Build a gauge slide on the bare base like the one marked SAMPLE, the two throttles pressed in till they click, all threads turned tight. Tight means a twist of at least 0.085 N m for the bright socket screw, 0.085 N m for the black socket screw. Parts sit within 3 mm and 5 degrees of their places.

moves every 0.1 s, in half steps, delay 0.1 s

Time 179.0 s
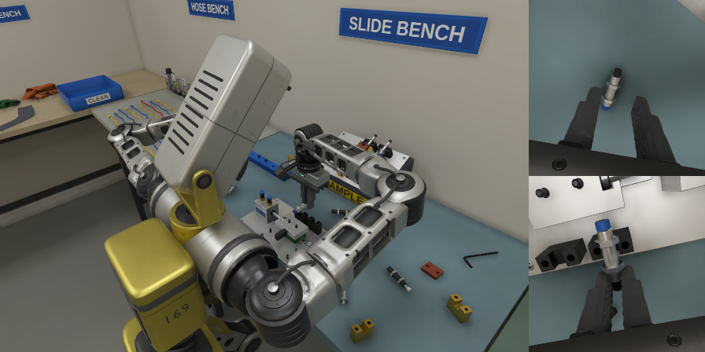C534 R522652433500600500437500578010e557599370 L457649470500600500414500551031e387612473

R500508500
R500512500500498500500
R500512500
hold
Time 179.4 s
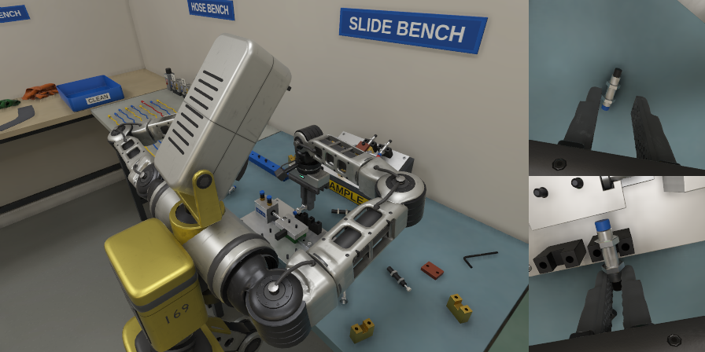C534 R522654433500600500436500577010e557600370 L457649470500600500414500551031e387612473

R500502500
hold
hold
R499506502497500498500
R499512502495500497500
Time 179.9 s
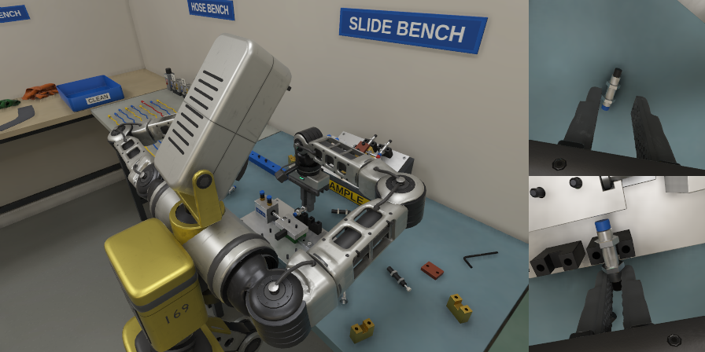C534 R522655433500600499436501577010e557601370 L457649470500600500414500551031e387612473

R499514502
R499512502498500499500
hold
R500502500
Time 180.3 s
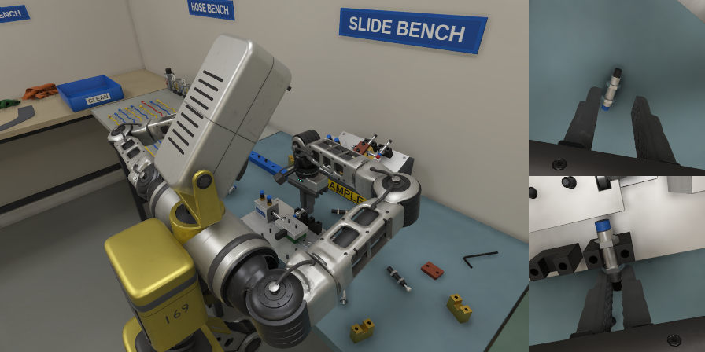C534 R522658434502600497436504577010e556601372 L457649470500600500414500551031e387612473

hold
hold
R500502500500500500511
hold
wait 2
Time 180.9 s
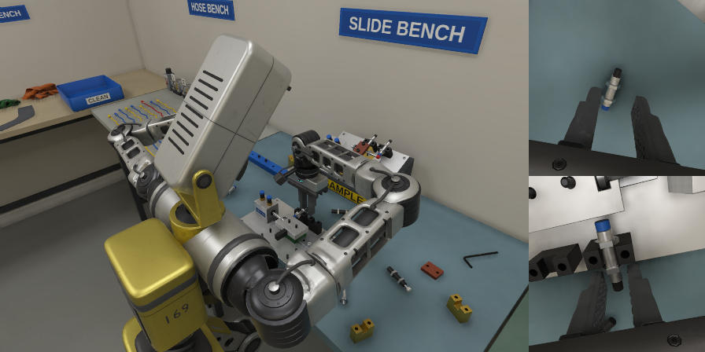C534 R522658434502600497436504577021e556602372 L457649470500600500414500551031e387612473

R500486500 L500514500500504500500
R500460500 L500538500500512500500
R507446493500506500500 L500552500500514500500
R521448478500516500500 L498554499500510500500
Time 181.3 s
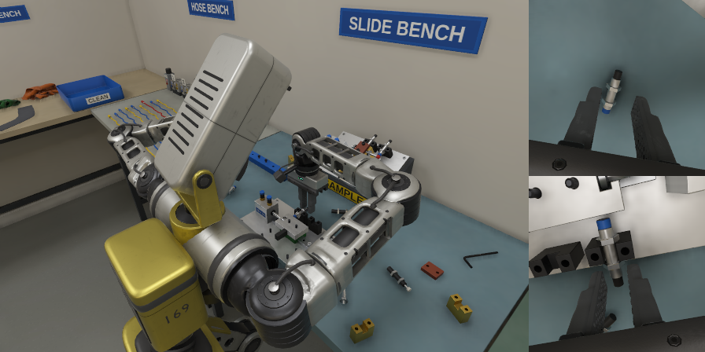C534 R522654434502600497436503577021e556600372 L457652470500600500416500554031e387613473

R543460454500534500500 L498540499500506500500
R564472428500554500500 L500518500
R580486412502566501500
R587496405502570501500e550494386
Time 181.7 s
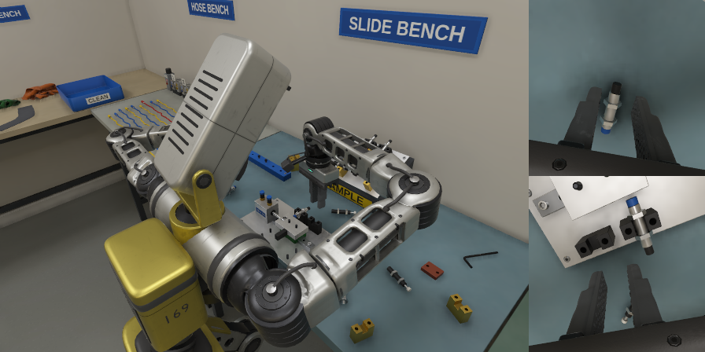C534 R530645425501600497456503590021e562595362 L457661470500600500419500559031e385614472

R586502404500572500500e539496383
R585504406500572500500e528502385
R586506407500572500500
R587508405500572500500
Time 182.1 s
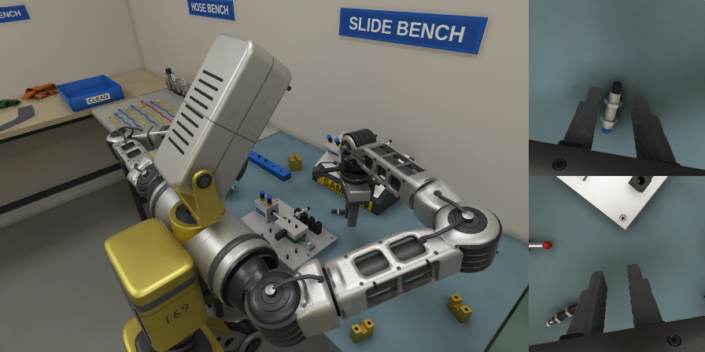C534 R548645404500600498507502600021e571595337 L457661470500600500419500558031e385614472

R587506405500570500500
R587506405498570499500
R586506407498572499500
R586506407500572497500e479512409
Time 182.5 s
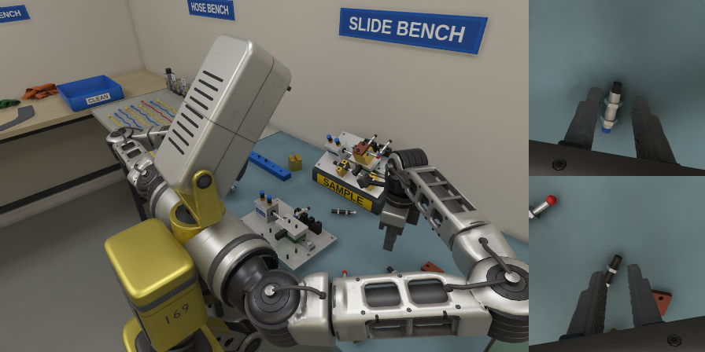C534 R567647384499600499556501583021e571599313 L457661470500600500419500558031e385614472

R587506405501570498500
R586506407501570498500
R576506417498562499500
R558504436498548499500
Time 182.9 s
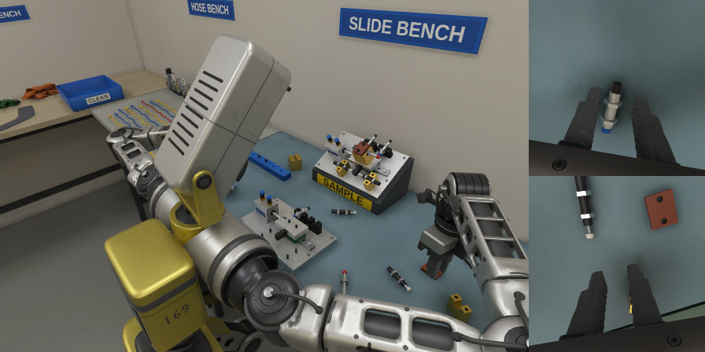C534 R585648364499600501590500543021e566603295 L457661470500600500419500558031e385615472

R536502460498530499500
R517502483500514500500
hold
hold
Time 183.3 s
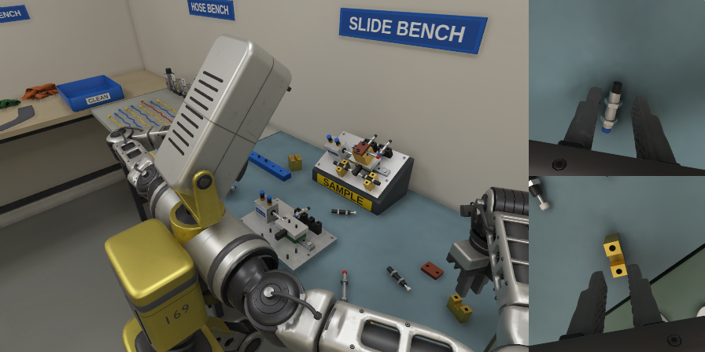C534 R594649354499600500598501519021e564605289 L457661470500600500419500558031e385615472

hold
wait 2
R498500503
hold
hold
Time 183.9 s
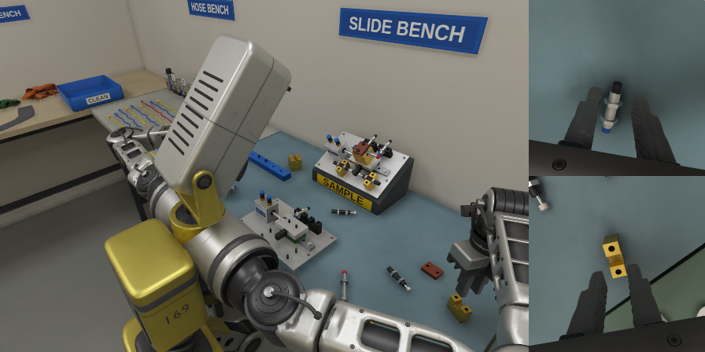C534 R594649354499600500598501519021e564605290 L457661470500600500419500558031e385615472

hold
R500500500500500500514 L500516497
L501532496
L500534497
